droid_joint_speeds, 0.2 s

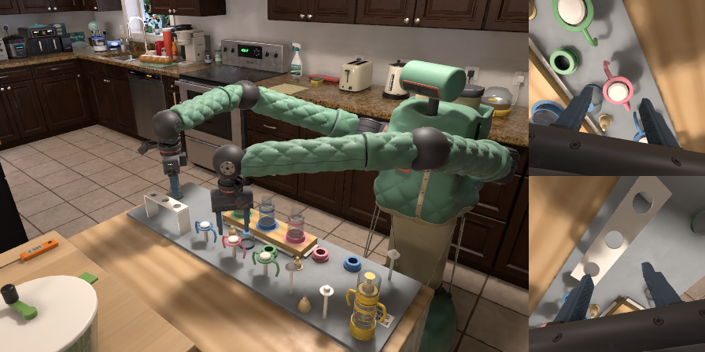R joints 123 51 -120 74 110 -92 58, 884 -522 152, 0 0 -100, -64 -77 0, 65. L joints 113 -8 -113 52 -56 85 -77, 898 -256 114, 0 0 -100, 76 -65 0, 62. Torso joints 484. Base. Camera 1522 375 721, -69 -57 -45, -63 78 -1

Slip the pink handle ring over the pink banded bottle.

[-0.09, -0.02, 0.02, -0.20, -0.03, 0.01, -0.17, 0.41, -0.01, -0.02, 0.00, -0.03, 0.00, 0.00, 0.00, 0.43, 0.000, 0.000, 0.000, 0.00]
